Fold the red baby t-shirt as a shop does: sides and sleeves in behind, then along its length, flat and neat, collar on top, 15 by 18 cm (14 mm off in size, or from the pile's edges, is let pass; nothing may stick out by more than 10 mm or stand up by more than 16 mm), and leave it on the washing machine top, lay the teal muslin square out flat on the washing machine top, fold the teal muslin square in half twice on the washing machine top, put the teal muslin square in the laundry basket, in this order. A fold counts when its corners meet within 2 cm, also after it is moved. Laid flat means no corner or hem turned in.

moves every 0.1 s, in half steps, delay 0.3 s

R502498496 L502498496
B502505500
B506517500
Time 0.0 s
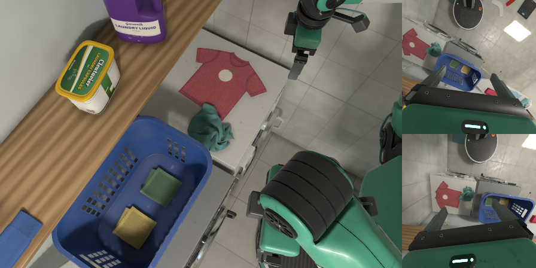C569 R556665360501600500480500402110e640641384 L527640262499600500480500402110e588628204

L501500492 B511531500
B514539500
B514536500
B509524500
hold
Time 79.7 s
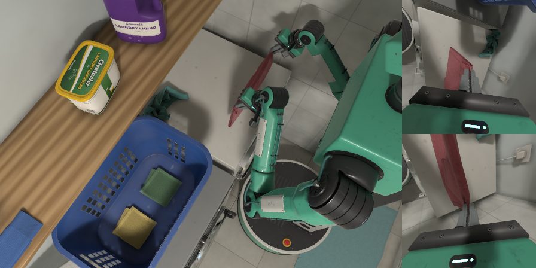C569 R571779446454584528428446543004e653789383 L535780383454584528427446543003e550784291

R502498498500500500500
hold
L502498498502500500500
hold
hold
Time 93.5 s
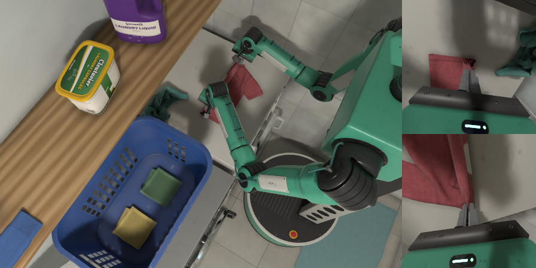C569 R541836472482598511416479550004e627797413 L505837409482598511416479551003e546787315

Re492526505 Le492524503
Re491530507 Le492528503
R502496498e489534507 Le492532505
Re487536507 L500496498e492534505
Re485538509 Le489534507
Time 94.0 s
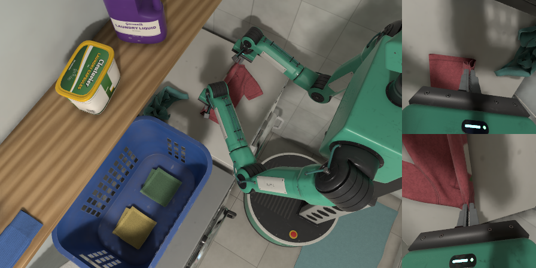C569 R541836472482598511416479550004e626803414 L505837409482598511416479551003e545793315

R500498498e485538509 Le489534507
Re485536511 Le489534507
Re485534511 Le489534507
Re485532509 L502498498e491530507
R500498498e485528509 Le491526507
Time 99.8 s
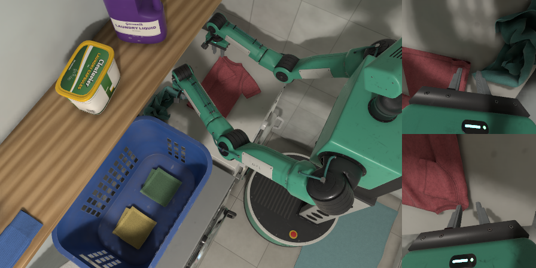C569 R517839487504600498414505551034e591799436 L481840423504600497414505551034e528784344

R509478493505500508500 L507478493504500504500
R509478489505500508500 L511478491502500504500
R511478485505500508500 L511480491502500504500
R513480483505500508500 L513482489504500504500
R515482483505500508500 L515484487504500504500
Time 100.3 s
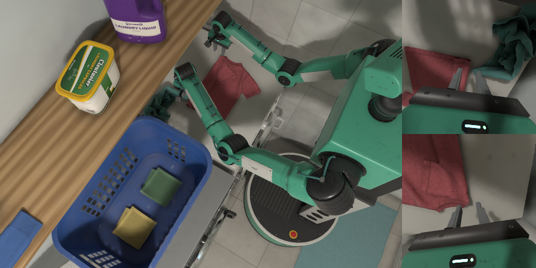C569 R518834486496600502414496551034e595803433 L482835422500600500414500551034e528788341

R518482481505500508500 L517484487502500504500
R518482479505500506500 L517484487502500504500
R518484479505500506500e521518490 L517486485502500504500
R518486477503500506500 L517488485502500504500
R520488478503500506500 L517490485502500504500
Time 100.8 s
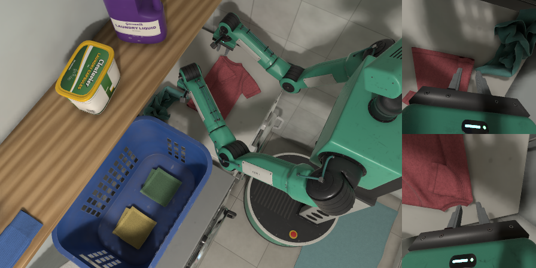C569 R522829481489599507415486551034e600809428 L486831420496600502414495551034e529793336

R518490479503500506500 L517490487
R518492479503500506500 L517492485502500502500
R516490481503500506500 L517492487502500502500
R515492483504500504500 L515494487502500502500
R513494485504500504500 L513496491502500502500
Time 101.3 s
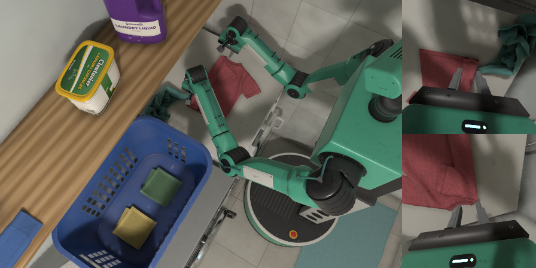C569 R526826476482598511416479550034e606814424 L490828417492600504414491550034e531797331

L509498493
R504498496
L500498498
hold
hold
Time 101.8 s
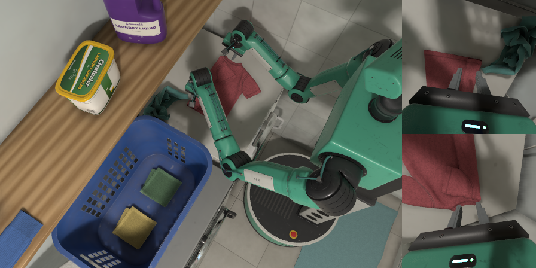C569 R529826473479597513417476550034e609816421 L493828415491599505414490550034e532799329

hold
L502498500
R500496498 L500498500
L500498500
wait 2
L502496498
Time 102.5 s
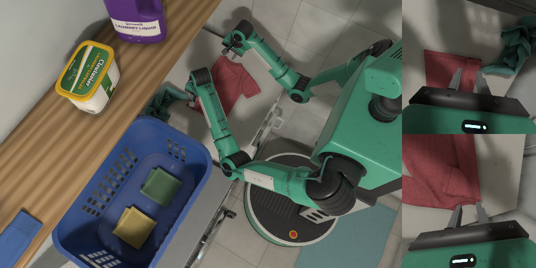C569 R529826474479597513417476550034e609816421 L493828415491599505414490550034e532799329

R502488498e500488504 L502488498e498486502
R502472498e500470504 L500472498e498470502
R502456498e496456502 L500456498e498456502
R502448498e494452501 L502448498e498452504
R502448498e494454503 L502448496e498454504
R500456498e498456504 L502458498e500456502
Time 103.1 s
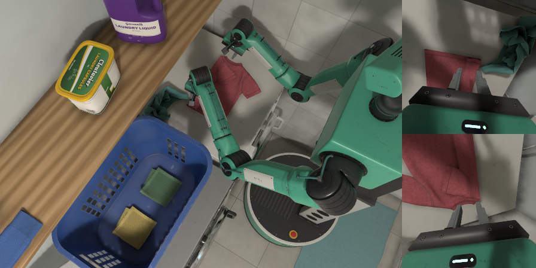C569 R529820474480597513417476550034e609811421 L492823415491599505414490550034e532794329

R500472498e500464500 L502474498e502464502
hold
hold
hold
hold
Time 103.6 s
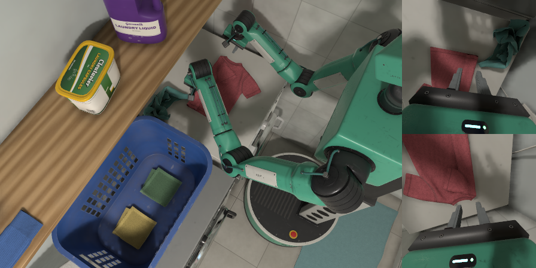C569 R529812474479597513417476550034e609802421 L493814415491599505414490550034e532785329

hold
R511500489 L509500493
R520506482 L515504489
R524510474498500498500 L521508486
R526510472 L523510484
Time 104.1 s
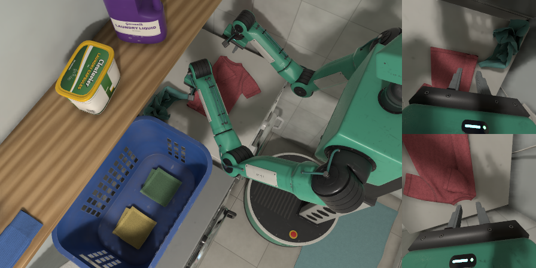C569 R529812473479597513417476550034e610803421 L493814415491599505414490550034e532786329

R529514470498498498500 L525514484498500498500
R531518468 L528516482498500498497
R533518467498500498500 L530518482
R535520465498500498500 L530518482
R537522463498500496500 L530520480500502498500
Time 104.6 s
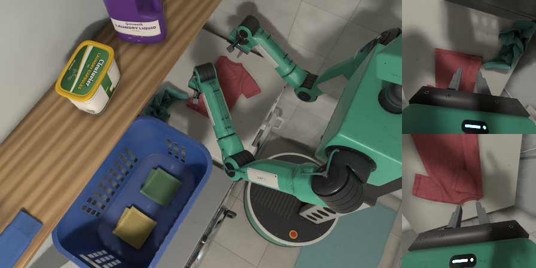C569 R536815467481597511416478550034e616807415 L498817412492600504414491550031e535790325

R537524463 L530522480
R537526465498500498500 L530526482
R537530465498500496500e538512477 L530528482498500498497
R537530465498500496500e538510479 L530528482
R535530467498500496497 L530528482498500498500
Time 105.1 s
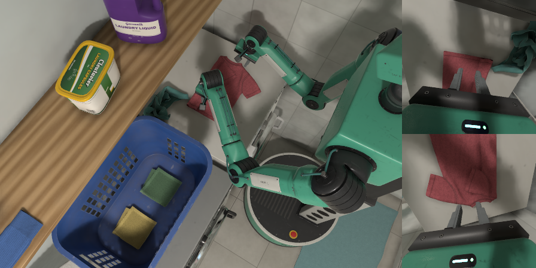C569 R545822458483598510416480550034e625811407 L506823408493600504415491551031e540795320

R535530467497498494500 L530530482498500496500
R533532467495498492500 L525530484
R531532468493500491500 L523532486498500496500
R530532472495500492500 L523532486498500496497
R530534474495500490500 L523534486
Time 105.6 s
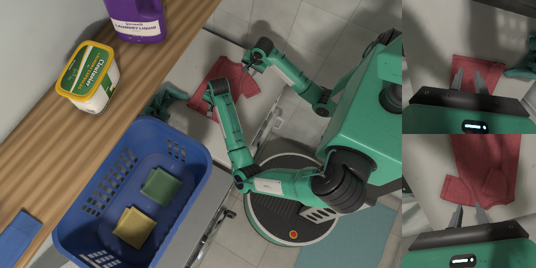C569 R555831449488599507414486550031e635813400 L514832403495600503414495551028e544800315

R526532476495500492500 L521530488498500498500
R524530478495500492500 L517528489498500498500
R524526480497500494500 L515528489498500498500
R519524484497500494500 L513524491498500498500
R517520485 L513520493498500498500
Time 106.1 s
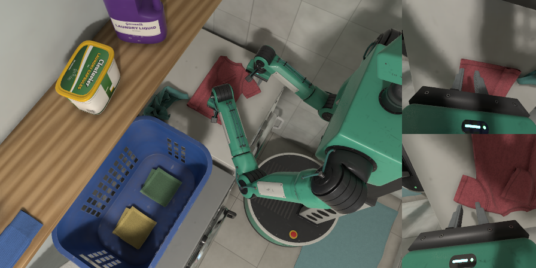C569 R561839443495600502414495550031e640814396 L519840400498600501414498551025e548802312

R509512491498500498500 L508512495
hold
hold
hold
hold
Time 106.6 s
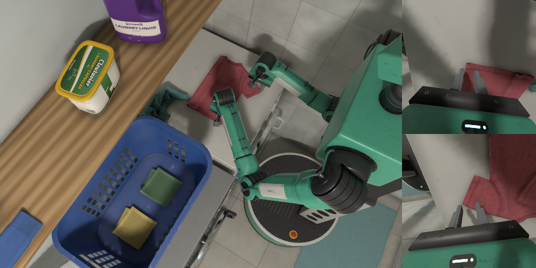C569 R565845440500600500414500550031e642814394 L521845399500600500414500551025e550804311

hold
R502498500
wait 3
R502504500 L500504500
R502510500 L500510500
R502514500500502498500e501502508 L500514500
R502514500 L500516500500500498500
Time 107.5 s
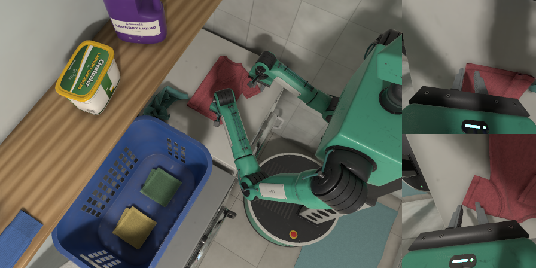C569 R565845440500600500414500550031e642814394 L521846399500600500414500551025e550804311

R500514500 L498516500
R500512500 L498512500
hold
R502500498500500500497 L502502498
hold
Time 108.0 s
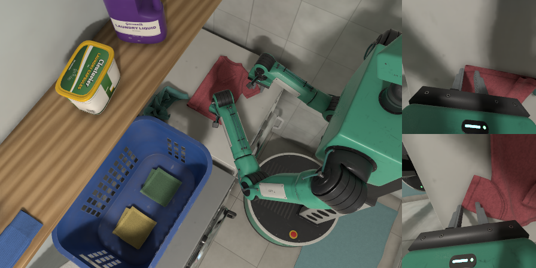C569 R565849440501600500414501551031e643814394 L521850399501600500414500551025e550804311

hold
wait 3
R500500500500500500503
R502502500 L502502498
R502504498 L502504500
R502504498500500500497 L500504498
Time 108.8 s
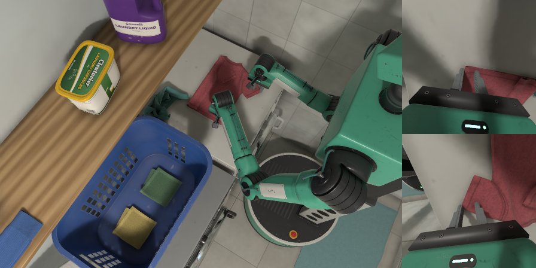C569 R565849440501600500414501551031e643814394 L521850399501600500414500551025e550804311

R500504498 L500502498
L500504498
R502502498 L502504500
R502504498 L502504500
L502504498
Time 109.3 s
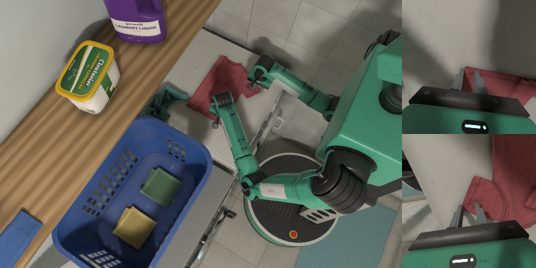C569 R565850440501600500414501551028e643814394 L521852399501600500414500551024e550804311

R502502498500500500503
hold
R502504500500500500497
L502504498
R502502498
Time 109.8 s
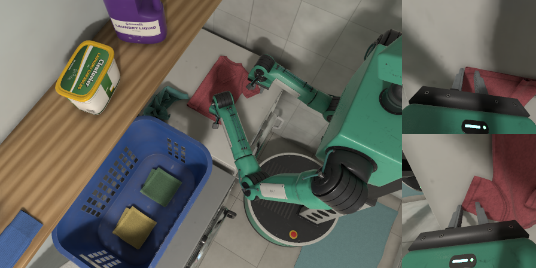C569 R565851440500600500414500551031e643814394 L521852399500600500414500551025e551804311

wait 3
R502502498500500500503
hold
R502502500500500500497
hold
R500502500500500500496 L500504498500500500495
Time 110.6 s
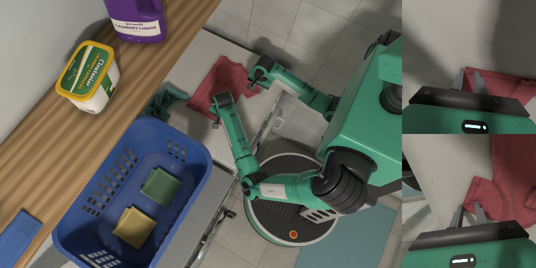C569 R565851440500600500414500551031e644814394 L521852399500600500414500551024e551804311

R498504502 L498504500
R496504502500500500493 L498504502500500498493
R494502503 L496504502
R494502503500500500494 L496504502498500500496
R494504503 L496504502
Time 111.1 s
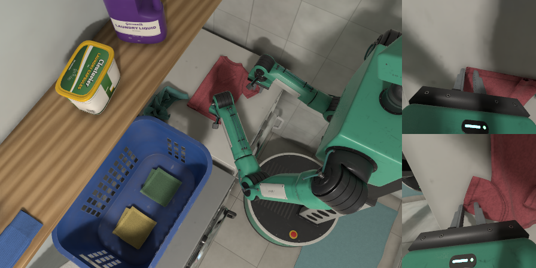C569 R564851441500600500414500551017e643814394 L520852399500600501414499551014e550804311

R494504503500500500494 L498502500500500500495
R494502503500500500494 L496504500500500498495
R496502504 L496504500
hold
hold
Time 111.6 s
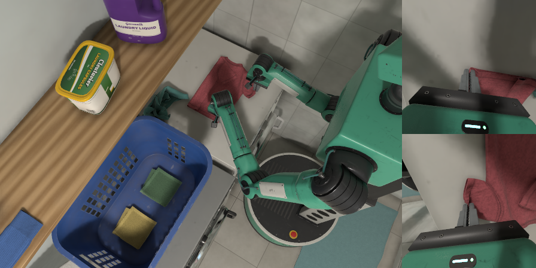C569 R562851442500600500414500551003e641814395 L519852400500600500414500551003e549803312

hold
L502502498
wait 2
R500496500 L502500498
R498488500502500502500 L500498498
R498480500 L500494500
R498476500504500504500 L500490500500498502500
R496476502 L500490500
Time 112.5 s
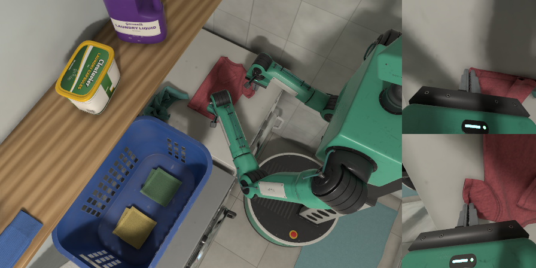C569 R562850442500600500414500551003e641814396 L519852400501600500414501551003e549803313

R494476503502500504500 L500490500
R492474505502500504500 L498488500
R492474503504500504500 L498488500
R490474505 L498488500
R487474507502500504500 L498488502500500498500
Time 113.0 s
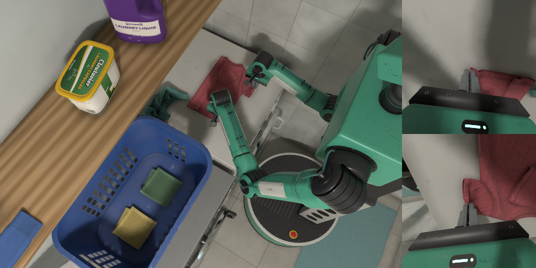C569 R560844443496600502414496551003e640814396 L518850401500600500414500551003e549803313

R485474509502500504500 L496490502498500498500
R483474511502500502500 L496490502498500496500
R479474512502500502500 L496490502498500496500
R477476514502500502500 L496490504498500496500
R475480514 L494490503496500496500
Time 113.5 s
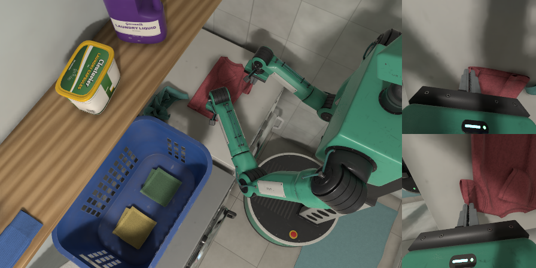C569 R557838445493600504414492551003e636814398 L517847401501600499414501551003e547802314

R475480514 L494490503496500496500
R475482514 L494492503497500494500
R473482516498500498500 L494492503497500494500
R470484518498500496500 L492490503497500494500
R468486517498500496500e461486533 L492492503497500492500
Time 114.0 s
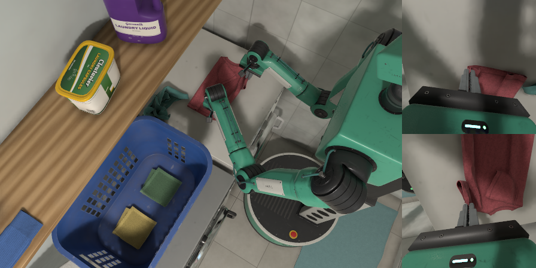C569 R550832449493600505414491551003e628812402 L515845403506600496414507550003e545799318

R470490518498500496500 L492496505495500492500
R470494520496500496500 L492496505495500492500
R470498520495500494500 L492496503495500492500
R468498517495500492500 L492498503495500492500
R468500517495500490500 L492498505495500492500
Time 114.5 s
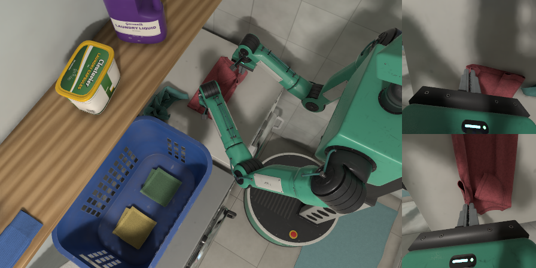C569 R542829454496600503414495551003e618808409 L513844404513599492415515550003e543796323

R470502518495500490500 L492498505495500492500
R472504518495502492500 L492498503495500492500
R472504518493502491500 L494498503495500492500
R473506516493500489500 L494498503497500492500
R475510516493500487500 L492500503497500492500
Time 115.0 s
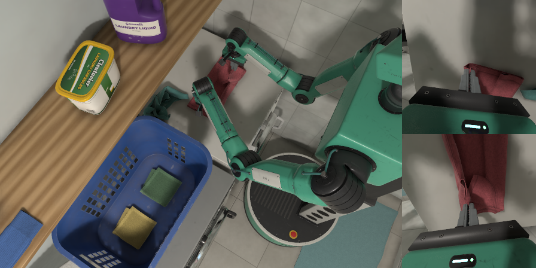C569 R533830459505600498414506551003e607802416 L510844406521597487416524549003e540791329

R477516514493500487500 L492504501495500492500
R477518512493500489500 L494504501495500492500
R481518510495500492500 L496504502497500492500
R485518509495500492500 L498504502497500494500
R487520507495500490500 L498504500497500494500
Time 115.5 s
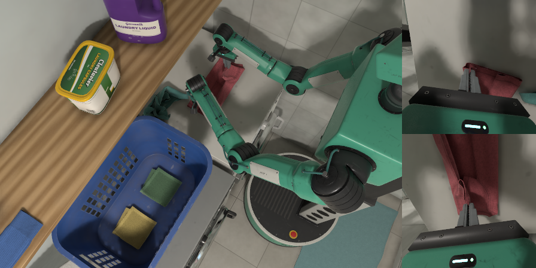C569 R525834464517598490416520551003e596794423 L507845407529594483419534548003e537786335

R490520505493500489500 L498504500497500494500
R492520503495500492500 L500504500497500494500
R494520501495500494500 L500506500496500496500
R496520502495500494500 L500504498498500496500
R498518502497500494500 L500506496498500496500
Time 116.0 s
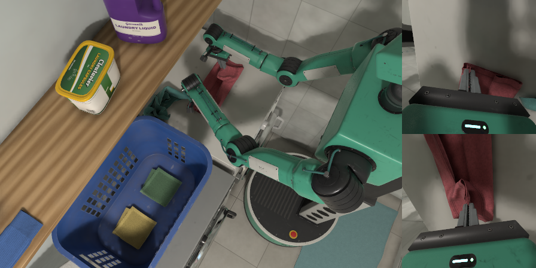C569 R522840466525596485418529549003e589787428 L506846408535592480421540546003e536782340

R500516500497500494500 L500504498498500496500
R500514498497500494500 L500502498498500496500
R502508498 L502500498498500498500
R502500498
hold
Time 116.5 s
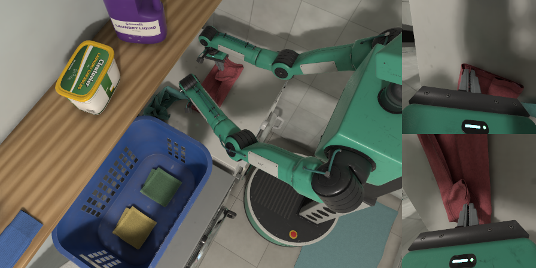C569 R520845467532593481420537548003e584780432 L506848408538590478423544546003e535778344

hold
hold
hold
hold
R504496496 L502498496
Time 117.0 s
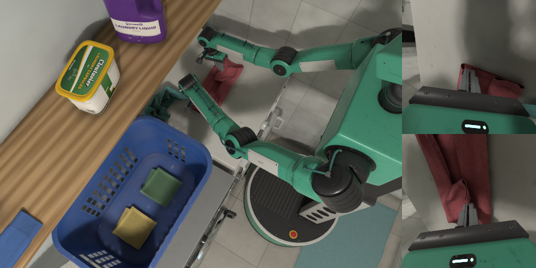C569 R520846467532593481421538548003e583779433 L506849408539589477423545545003e535777344

hold
hold
hold
R498498500502500502504 L498496498502500502504
R496498502502500504514 L496494502502502502512
R494496503504500504500 L494492503504502504500
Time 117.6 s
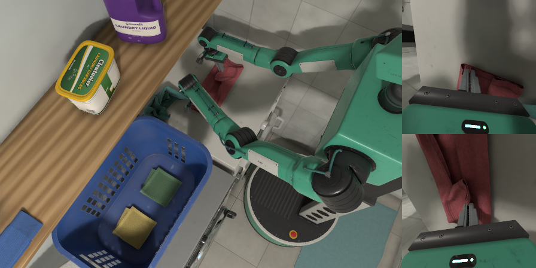C569 R520846467532593481421538548003e584780432 L506849408539589477423545545003e535777344

R492496505503500506515 L492492503503500506513
R490494505505500508500 L490494501505500508500
R492494503505500508503 L490494503505500508503
R492492503505500508500 L492492503505500508500
R492490503507500511500 L492488505505500510500
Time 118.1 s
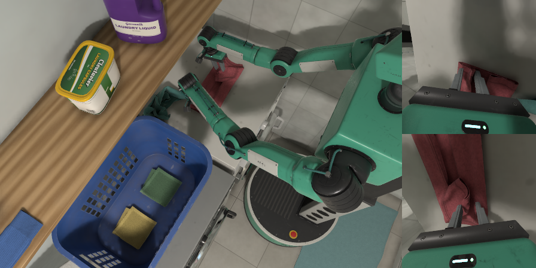C569 R518846469528595483419532549032e584780432 L503848409535592480421540547028e534778343

R494486503507500513500 L492486503507500511500
R496484502507500513500 L492482503507500511500
R494478503509500513500 L492480503507500513500
R494478501509498513503 L492478503507500513503
R496476500507498513500 L496480502507500511500
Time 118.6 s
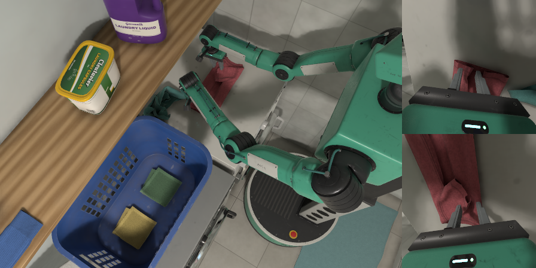C569 R515843470517598490416520551035e587784430 L500844411525596485418529549031e534781340

R500478498507500513500 L496478500507500511500
R502480498507500511500 L498478498505500510500
R502480498507500511500 L500480498505500508500
R502480498507500511500 L502480500505500508500
R506482499507500511500 L502480500505500508500
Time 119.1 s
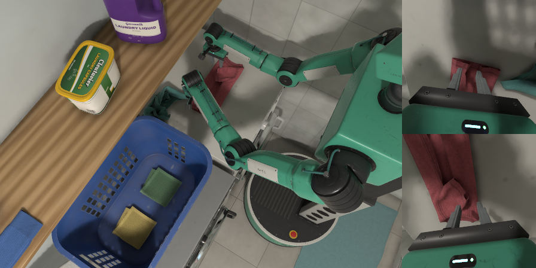C569 R515838470506600497414507551038e592790426 L499839412515598491416518551034e535784335

R508480499507500511500 L502480500505500508500
R508480497507500511500 L502480498505500508500
R508480497505500510500 L502480500503500506500
R510482497505500508500 L500480500503500506500
R512482497505500508500 L500480500505500508500
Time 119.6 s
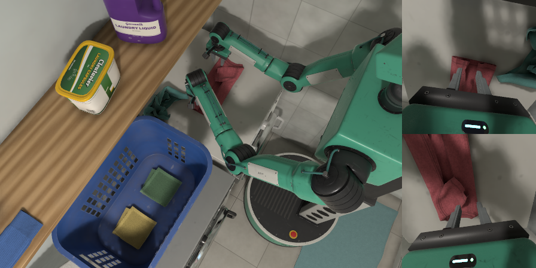C569 R516833470497600502414496551038e597795422 L499835412508600495415509551034e535787331

R512484495505500508500 L502482498505500508500
R512484495505500508500e520512498 L502482500503500506500
R512484495505500508500 L502484500503500506500
R512486497505500508500 L502486500503500506500
R512488495503500506500 L504486500504500504500
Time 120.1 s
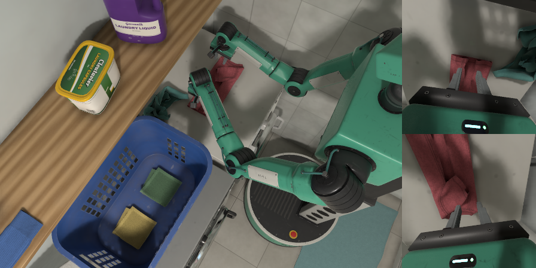C569 R519829470489599507415487551038e602799420 L499831413502600499414502551034e535789328

R512488495504500504500 L502486500504500504500
R510490495504500504500 L502488498
R508494497
hold
L500498500
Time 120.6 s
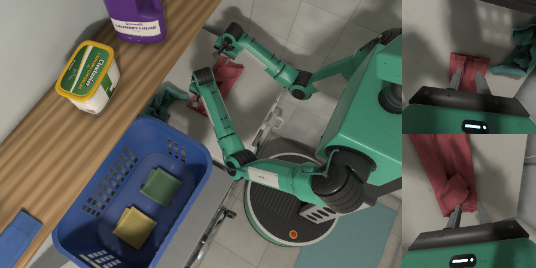C569 R522826469483598511416480550038e607802417 L499827413497600502414497551034e535789327

hold
hold
hold
R498498496500494500500 L507498485502500502500
R497500494502488498503 L512498473504500504500
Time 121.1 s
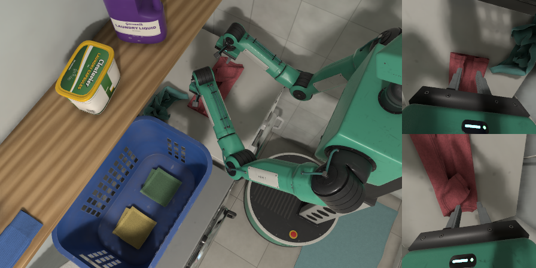C569 R522826469483598511416480550038e607802417 L499827413498600502414497551034e535789327

R495500494502486498500 L515500465506500504500
R493500493502484498500 L515500465506500502500
R493500493502482498500 L515500463506500502500
R493502493502482498504 L515500463506500502500
R493502493502480496500 L517502459506500504500
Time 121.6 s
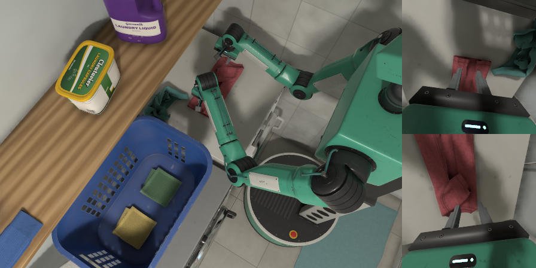C569 R520827468483598510411480541041e607802419 L502827407495600505414493551034e537794319

R493502491502480496503 L519500459508500505500
R493502491502478496500 L520502457508500505500
R493502489502476496500 L520502457508500503500
R493502489502476496500 L519502459508500503500
R493502489504476496505 L517502461508502505500
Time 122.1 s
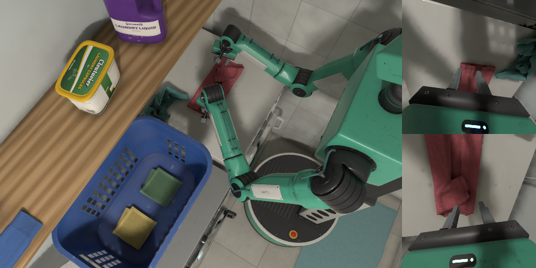C569 R518828466484598509404482524048e607801421 L506828397491599512415486550034e541800306

R493502489504474498500 L519502461508502505500
R493502487502472498500 L521504462506500504500
R495502486502472496500 L521506462506500504500
R493502485502472496505 L521506462506502504500
R493504485502470496500 L519506459506502504500
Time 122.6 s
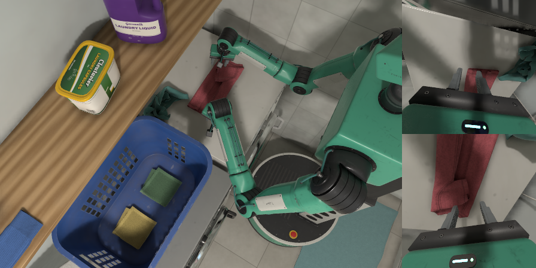C569 R516829463485598509401485500053e607800424 L511829387488597519416480550034e546804292

R493502485502470496500 L519508459506500504497
R495502486502470496500 L521508462508500505500
R493502485502470496505 L521508464508502505500
R493504485502468496500 L521508464508502505500e528504452
R493502483502468496503 L519508465508502505500
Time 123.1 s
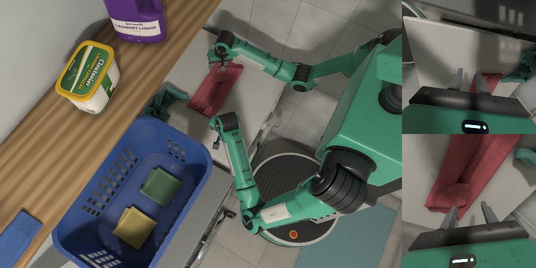C569 R513830459487599508405490470063e607799426 L516831376483595525417473549031e551806278

R493502485502468496500 L519508469506502504500
R493502487502468496500 L518508471506500504500
R495504488502468496500 L516508475508500505500
R497504488502468496505 L516506477508502505500
R497502488502468496500 L514504481506502504500
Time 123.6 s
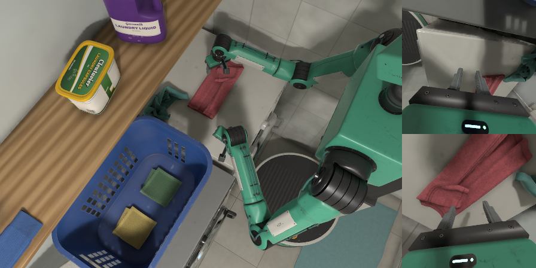C569 R511831456488599507416494446066e606798429 L520834368480593531419467548031e558806266

R495502490502468498500 L513504485504500504500
R495504492502470498500e497490518 L511502489504500504500
R497504492500470496503 L511504489
R499502492500470496500 L511502491
R501504490500470498500 L511502491
